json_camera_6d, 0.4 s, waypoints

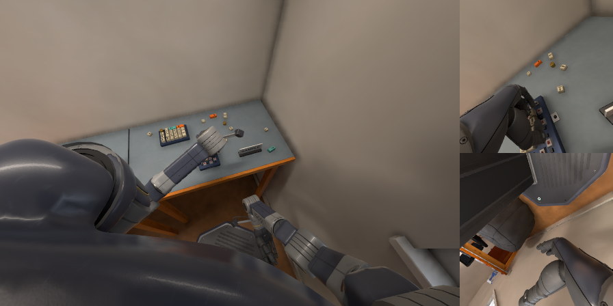R 167 444 645, 34 63 -70, 12 71 70, 96, tips 15 -12 123, 21 106 124, 4 106 125, -13 107 122, -28 104 102. L -77 -25 710, 0 52 86, 33 81 -49, 14, tips 17 -27 107, 17 -68 108, 7 -43 71, -10 -40 63, -21 -39 56. Base. Camera 1438, 0 -52 -86
{"right": {"position": [0.167, 0.444, 0.645], "rotation": [-0.934, 0.316, -0.165, 0.115, 0.706, 0.699], "gripper": 0.096, "thumb": [0.015, -0.012, 0.123], "index": [0.021, 0.106, 0.124], "middle": [0.004, 0.106, 0.125], "ring": [-0.013, 0.107, 0.122], "little": [-0.028, 0.104, 0.102]}, "left": {"position": [-0.077, -0.025, 0.710], "rotation": [0.944, -0.283, 0.173, 0.331, 0.808, -0.487], "gripper": 0.014, "thumb": [0.017, -0.027, 0.107], "index": [0.017, -0.068, 0.108], "middle": [0.007, -0.043, 0.071], "ring": [-0.010, -0.040, 0.063], "little": [-0.021, -0.039, 0.056]}, "base": [0.000, 0.000, 0.000]}

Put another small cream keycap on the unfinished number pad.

{"right": {"position": [0.167, 0.445, 0.645], "rotation": [-0.934, 0.316, -0.165, 0.115, 0.706, 0.699], "gripper": 0.096, "thumb": [0.015, -0.012, 0.123], "index": [0.021, 0.106, 0.124], "middle": [0.004, 0.106, 0.125], "ring": [-0.013, 0.107, 0.122], "little": [-0.028, 0.104, 0.102]}, "left": {"position": [-0.027, -0.066, 0.767], "rotation": [1.000, -0.004, 0.004, 0.006, 0.883, -0.470], "gripper": 0.021, "thumb": [0.017, -0.022, 0.107], "index": [0.016, -0.072, 0.108], "middle": [0.006, -0.044, 0.073], "ring": [-0.010, -0.040, 0.066], "little": [-0.021, -0.039, 0.059]}, "base": [0.000, 0.000, 0.000]}
